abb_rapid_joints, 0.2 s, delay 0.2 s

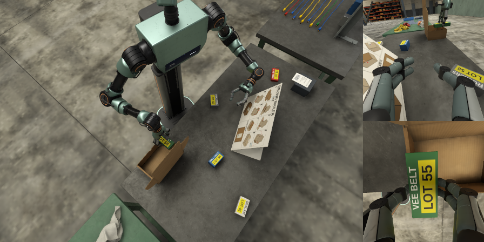R joints -22 39 131 35 -91 100, 336 -313 917, 16 4 -99, 26 -97 0, 49, tips 0 -33 145, 12 33 146, -12 33 147. L joints -13 34 89 111 -75 -19, 391 216 927, 21 -94 -26, -97 -17 -15, 40, tips 0 29 146, 12 -27 147, -12 -28 147. Torso joints 805. Base. Camera 765 -391 2093, -36 19 -91, 57 82 -6
T_ROB_R: MoveAbsJ [-22.0,39.1,131.0,34.8,-91.3,99.7], vmax, fine, tool0;
T_ROB_R: g_MoveTo 48.7;
T_ROB_R: Set_thumb [0.0,-33.2,145.4];
T_ROB_R: Set_index [11.5,32.5,146.4];
T_ROB_R: Set_middle [-11.5,32.5,146.6];
T_ROB_L: MoveAbsJ [-12.7,33.7,89.0,111.2,-75.1,-19.4], vmax, fine, tool0;
T_ROB_L: g_MoveTo 39.5;
T_ROB_L: Set_thumb [0.0,29.0,145.6];
T_ROB_L: Set_index [11.5,-27.1,146.6];
T_ROB_L: Set_middle [-11.5,-28.2,146.7];
Set_torso [804.9];
Set_base [0.0,0.0,0.0];

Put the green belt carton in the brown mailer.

T_ROB_R: MoveAbsJ [-17.9,48.4,122.9,43.9,-85.0,98.5], vmax, fine, tool0;
T_ROB_R: g_MoveTo 34.0;
T_ROB_R: Set_thumb [0.0,-12.6,139.6];
T_ROB_R: Set_index [11.5,15.8,142.5];
T_ROB_R: Set_middle [-11.5,15.8,142.6];
T_ROB_L: MoveAbsJ [-12.8,33.7,89.0,111.3,-75.1,-19.5], vmax, fine, tool0;
T_ROB_L: g_MoveTo 39.3;
T_ROB_L: Set_thumb [0.0,29.1,145.5];
T_ROB_L: Set_index [11.5,-27.1,146.5];
T_ROB_L: Set_middle [-11.5,-28.0,146.7];
Set_base [0.1,0.0,0.0];
